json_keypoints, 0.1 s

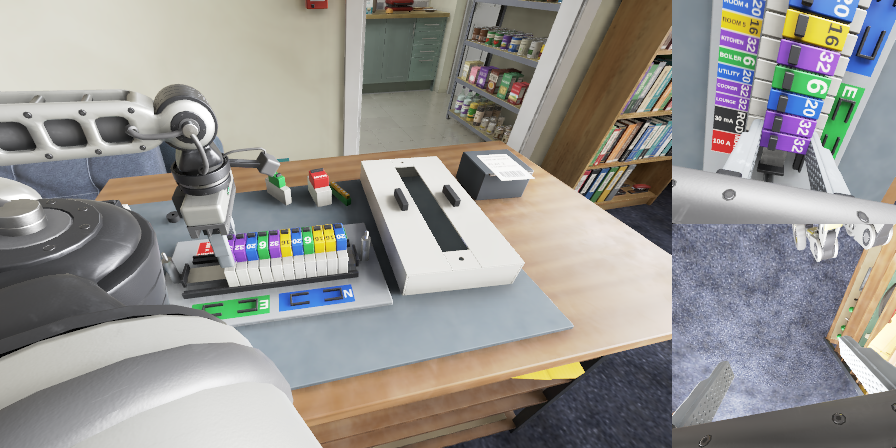R 297 -359 298, 0 0 -100, 0 100 0, 110. L 190 430 78, 0 0 -100, -53 -85 0, 42. Base. Head 49 40. Camera 95 62 412, 51 58 -64, 75 -66 0
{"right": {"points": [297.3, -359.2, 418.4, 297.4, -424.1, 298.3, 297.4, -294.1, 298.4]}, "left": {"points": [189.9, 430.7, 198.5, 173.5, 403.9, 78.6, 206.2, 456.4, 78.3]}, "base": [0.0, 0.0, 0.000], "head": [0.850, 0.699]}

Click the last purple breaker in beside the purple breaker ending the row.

{"right": {"points": [298.0, -357.5, 420.0, 298.0, -422.7, 300.1, 298.0, -292.7, 299.9]}, "left": {"points": [189.4, 431.6, 201.5, 176.2, 410.1, 81.7, 202.0, 451.6, 81.3]}, "base": [0.1, 0.0, 0.000], "head": [0.848, 0.699]}
